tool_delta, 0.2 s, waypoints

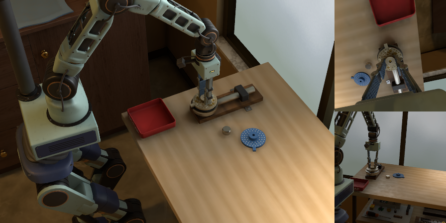R 82 1381 1365, 1 100 0, -41 0 91, 31. Camera 2273, -3 73 68, 100 4 0

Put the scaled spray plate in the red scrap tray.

R500500481500500500491
